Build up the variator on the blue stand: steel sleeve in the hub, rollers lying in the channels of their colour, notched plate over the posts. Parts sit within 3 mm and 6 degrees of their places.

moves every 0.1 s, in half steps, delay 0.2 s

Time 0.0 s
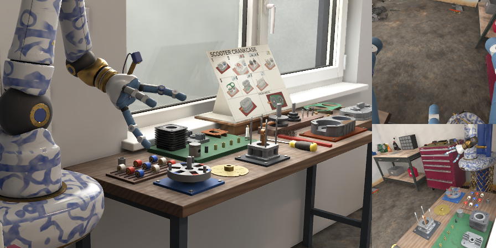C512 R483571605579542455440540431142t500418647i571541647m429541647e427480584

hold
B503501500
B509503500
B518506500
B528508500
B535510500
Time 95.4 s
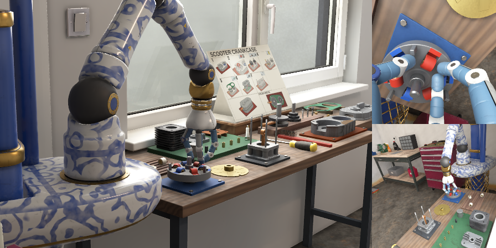C512 R510619690502600502575500434026t500463646i511507647m493510646e471499644

R429470512521500481500t500503500
R418494516522500479500m499499500
R416514514523502478500m499499500
R418530516522502479500t500501500
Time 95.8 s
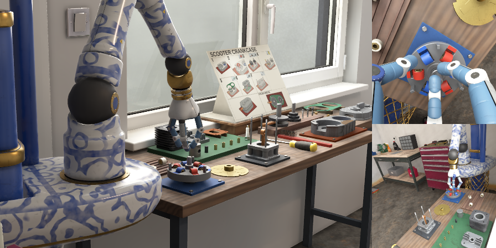C512 R497612693516597518575500434024t500467647i511507647m489508647e457490636

R421538515522500479500
R429544514522500479500
R442544512522502479500
R463538511519502482500
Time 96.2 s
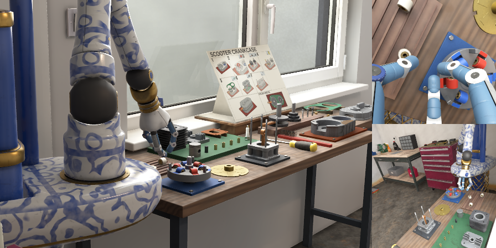C512 R479621697533588535574499433024t500468647i511507647m488507647e436494642

R481528508516500487500
R496516502509500492500
R500508500e482516509
R500504500e492508504
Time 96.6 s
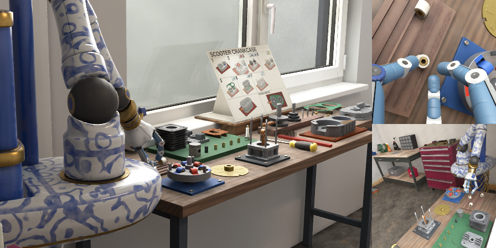C512 R475626699540581543574499432024t500468647i511507647m488507647e421503647

hold
hold
R500500500
Rt500495500i497498500m503498500
hold
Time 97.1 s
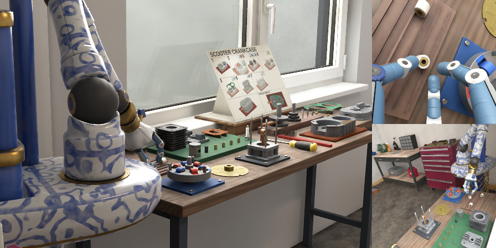C512 R475626699540581543574499433024t500468647i511507647m488507647e420504648

hold
hold
hold
hold
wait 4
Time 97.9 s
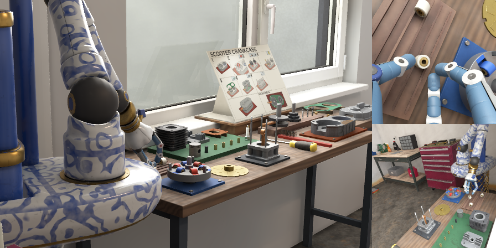C512 R475626699540581543574499433022t500463647i508505647m491505647e420504648

R502510504502500501500
R502520510
R504524508
R503524505
R505520504
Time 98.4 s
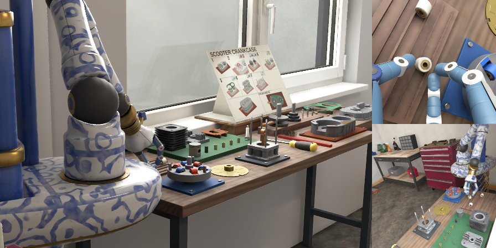C512 R476630700540581543574500433022t500463647i508505647m491505647e421506651

R503514505
R502508501
R500504500
hold
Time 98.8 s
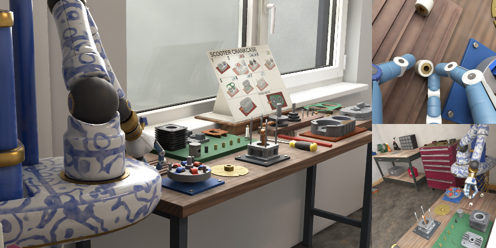C512 R477633701540581544574500433022t500463647i508505647m491505647e422509654

R500500500
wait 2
Rt500509500i497498499m504498499
Rm506497498
hold
Rt500507499m504497498
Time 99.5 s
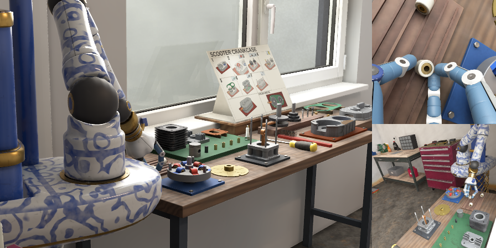C512 R476633701540581544574500433017t500468648i507505646m494504646e422509654

Rt500510497m505496497
Rt500513496m505495496
Rt500513496i497498499m504494496
Rt500513496i495496497m504493496
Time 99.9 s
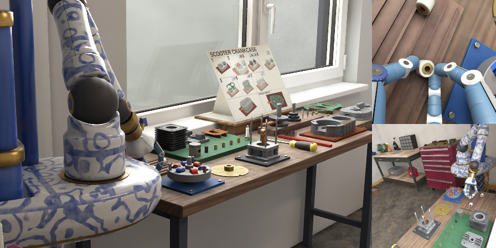C512 R476633701539581544574500433016t500470647i508505647m494505647e422509654

Ri494493496m504491496
Ri494492495m505490495
Ri495491495
Ri495491495
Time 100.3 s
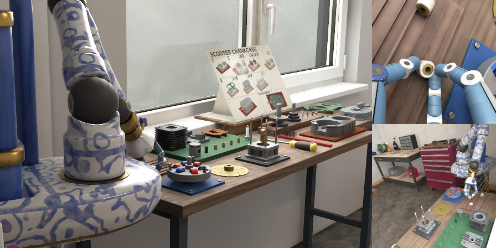C512 R476633701539581544574500433015t500470647i507505646m493505646e422509654

R501500498i495491495m504492496
R500494500497500503500
R500488500493498505500
R500484503484496510500
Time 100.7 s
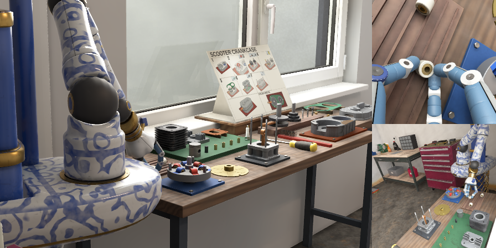C512 R476633701539581543574500433015t500469647i507504646m493505646e423509654

R502482504476494517500i496494497
R503482505472492519500
R505482507471492520500
R507482508471492520500
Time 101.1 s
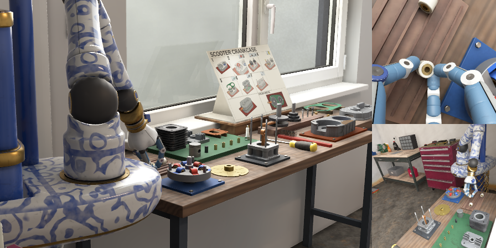C512 R477630701529591531577498436015t500470647i507504646m493503646e435502651

R507482508471492520500
R508484509471492520500
R508488512471492520500
R510494513471494520500
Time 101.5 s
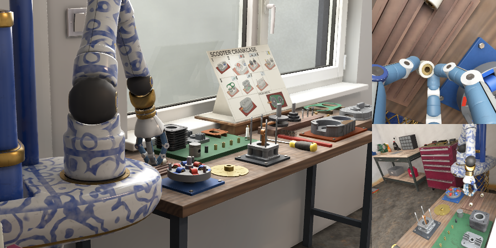C512 R478626703512599509581495442015t500470647i507504646m493503646e451500650

R510498513471494520500e554536526
R508504512471492520500e550544530
R510510510471492520500e541554536
R507512508471494520500
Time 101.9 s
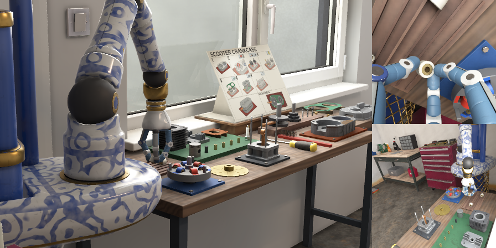C512 R479626705500599490584495447015t500470647i507504646m493503646e461507655

R505514507471494520500
R505516507472492521500
R503516505472492519500
R505516504472492519500
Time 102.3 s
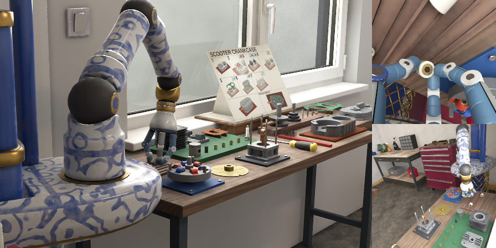C512 R480629706484593466588497453015t500470647i507504646m493503646e468522663

R503516503473494517500
R502516501481496513500
R500516500489498507500
R501508498495498503500
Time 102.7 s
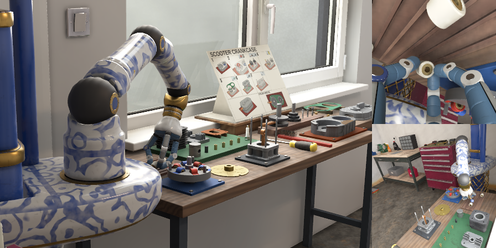C512 R481632706477584451590500457015t500470647i507504646m493503646e472539669

hold
R500500500
hold
Rt500493500i504502500m496502500
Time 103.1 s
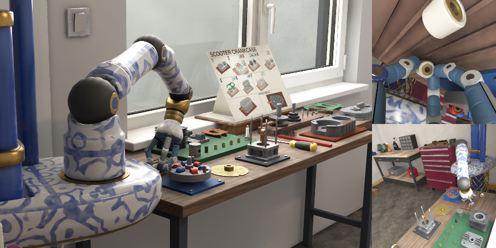C512 R481633706476583449591500457015t500470647i507504646m493503646e473542670

hold
Rt500494499
Rt500493499i504502500
Rt500492500i506502501
Rt500494500i506501502
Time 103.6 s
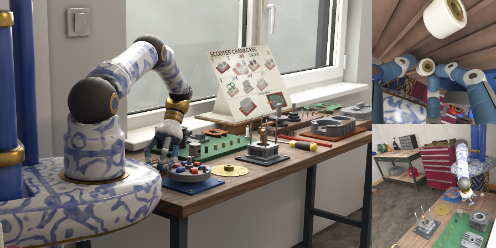C512 R480633706476583449591500457024t500462647i509506645m490505646e473542670

Rm501500500
Ri502498502
Ri500497501
R500502500i498495500
Ri498495500
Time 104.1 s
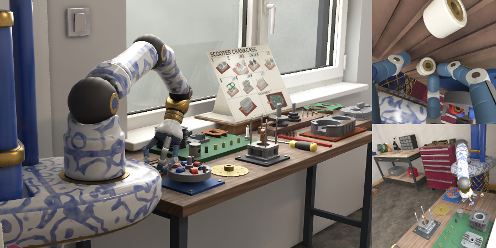C512 R481633706476583449590500457029t500456647i510506646m490505646e473542670

hold
Rt500501500i501496500
R498498499t500514500i516507501m487508501
R501494498i523513500m484510501
R505486497i525514499
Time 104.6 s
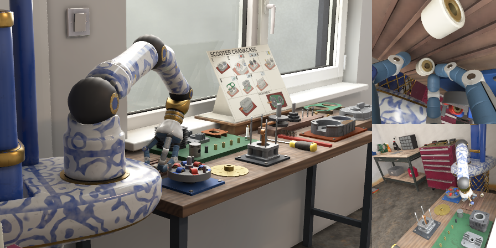C512 R481633706476583449590500457027t500459647i509506646m488506646e473542670

R507474498i521511498m492505500
R510464500i515508499
R527454504508496499500i499499501
R552450509518494497500i492496502
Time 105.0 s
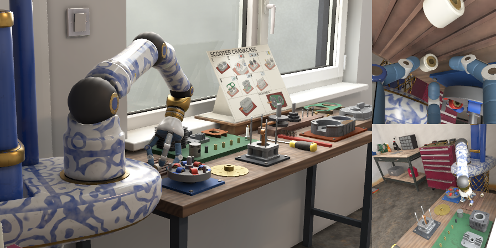C512 R482628706476583449590500457051t500470647i535520645m475515647e473539669

R570460513523494493500i491495502
R578472515527494489500i494497501
R581482514530494486500
R580486513530496486500
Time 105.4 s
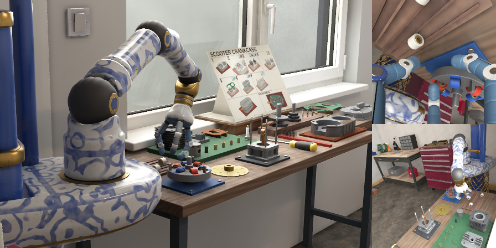C512 R494621708481590460592502461046t500470647i528516647m474515647e477529664

R581492514530498486500
R583498516531498484500
R583502516531496484500
R581508514531496484500
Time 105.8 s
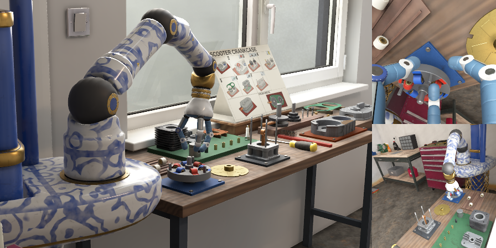C512 R514618712494598484593500464045t500470647i526515647m474515647e482522658

R577516513531498484500
R564522510530498486500
R541524507526498487500
R522524502519498490500
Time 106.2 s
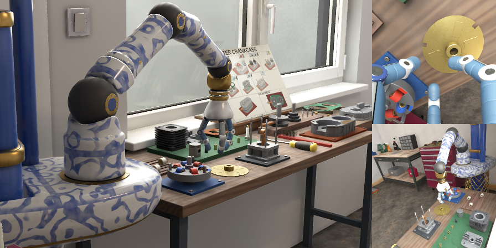C512 R530622715505600505594497466045t500470647i526515647m474515647e487520653

R507518501511500493500
R502510501
R498504499
hold
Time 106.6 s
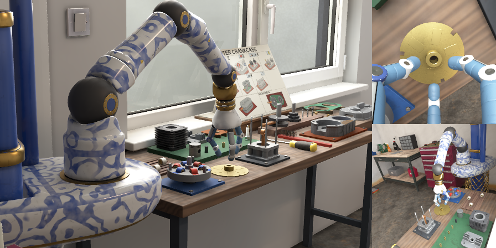C512 R533625716510599514594496466045t500470647i526515647m474515647e488519652

R500500500
hold
R502502501499500502500
R505512507493500505500
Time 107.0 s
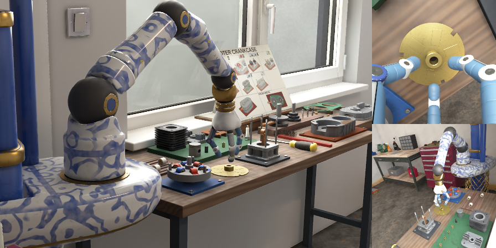C512 R533626716510599514594496466045t500470647i526515647m474515647e488519652

R506524512486500511500
R504534511481498513500
R503536505483498512500
R502530501489500507500
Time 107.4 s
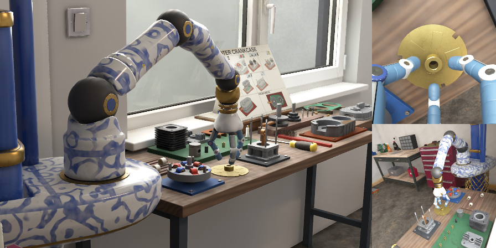C512 R534630718503600505594499467045t500470647i526515647m474515647e491529656

R500522500
hold
hold
hold
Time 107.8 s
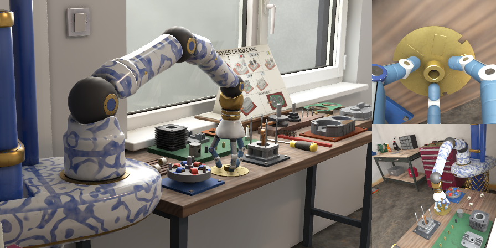C512 R534635718500600500594500467045t500470647i526515647m474515647e492536658

Rt500506500i495497500m504498500
hold
Rt500506500i495497500m504497500
Rt500506500i495497500m504497500
Rt500505500i495497500m504497500
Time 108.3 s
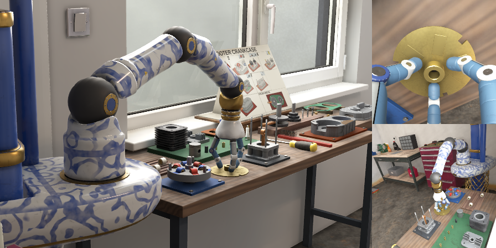C512 R534635718500600500594500467036t500475647i522513647m477513647e492536658

Rt500506500i495497500m504498500
Rt500501500i495497500m505498500
Rt500504498i495497497m505498498
Rt500511495i487492493m513493494
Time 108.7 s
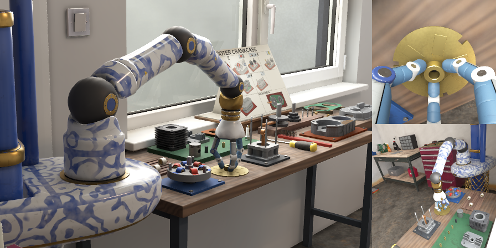C512 R534635718500600500594500467027t500479647i518510648m480511647e492536658

Rt500517491i480488487m520488488
R500496500t500518491i478488487m521488487
R500488500
R495472496505498497500m521488488
R489452488514492489500
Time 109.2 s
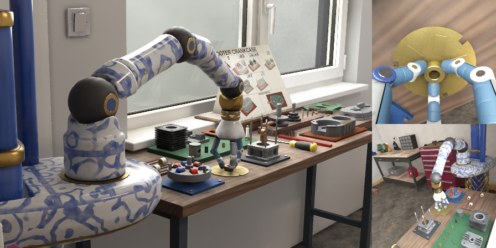C512 R534635718500600500594500467024t500481646i517510646m482510646e492535658

R479432475521490484500
R463426460521490484500
R452428448514488489500
R447436442507488495500
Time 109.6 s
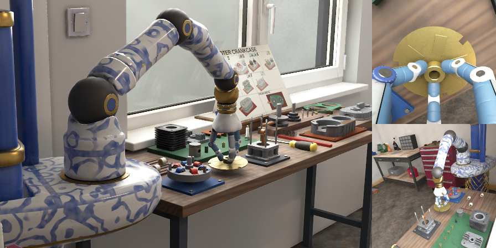C512 R531624714508599512596495472024t500481646i517510646m482510646e486514650

R445446437500488500500
R442452435497490500500
R438460434494490501500
R436470433490488502500
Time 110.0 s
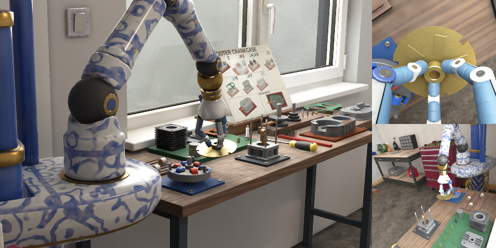C512 R520612702511598518598492480024t500481646i517510646m482510646e477497637

R439484435484488507500
R447504444477490512500
R462518461476490514500
R481524479480488512500
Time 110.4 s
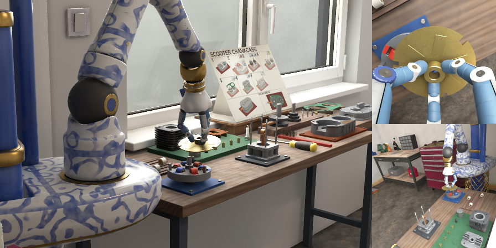C512 R505607687506599510599495490024t500481646i517510646m482510646e470490630

R493522492488490508500
R500514500495496503500
R498506499
hold
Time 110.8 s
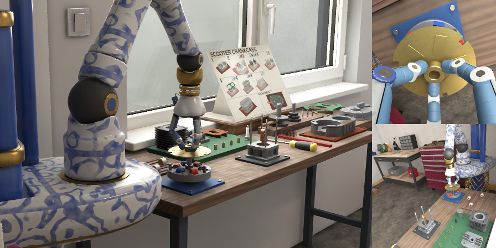C512 R502612684500600501600500496024t500481646i517510646m482510646e473493633

hold
hold
R500502500
R500508500499498502500
R500512500
